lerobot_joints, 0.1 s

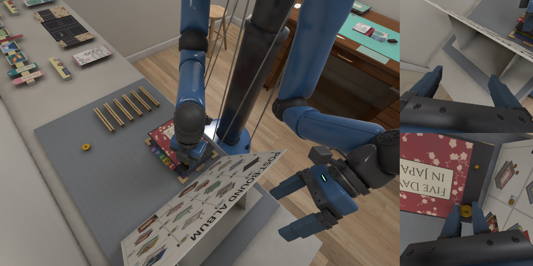R joints -47 32 67 0 -99 25, 451 180 84, 0 0 -100, -37 93 0, 24. L joints 54 11 122 44 -111 87, 434 457 251, 63 -23 -74, -73 -51 -46, 94. Torso joints 717. Base. Camera 653 390 670, -43 -37 -82, -73 68 8
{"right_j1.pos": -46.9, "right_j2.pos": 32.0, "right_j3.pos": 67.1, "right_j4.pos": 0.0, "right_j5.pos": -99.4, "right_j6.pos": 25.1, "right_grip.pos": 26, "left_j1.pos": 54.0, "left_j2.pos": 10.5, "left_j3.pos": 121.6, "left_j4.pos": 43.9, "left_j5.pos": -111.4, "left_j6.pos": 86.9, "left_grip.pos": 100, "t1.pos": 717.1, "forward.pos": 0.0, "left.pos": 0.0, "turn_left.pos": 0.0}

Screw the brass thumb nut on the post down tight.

{"right_j1.pos": -46.8, "right_j2.pos": 32.1, "right_j3.pos": 67.1, "right_j4.pos": 0.0, "right_j5.pos": -99.5, "right_j6.pos": 30.2, "right_grip.pos": 0, "left_j1.pos": 54.1, "left_j2.pos": 10.5, "left_j3.pos": 121.6, "left_j4.pos": 43.9, "left_j5.pos": -111.4, "left_j6.pos": 86.9, "left_grip.pos": 100, "t1.pos": 717.2, "forward.pos": 0.0, "left.pos": 0.0, "turn_left.pos": 0.0}
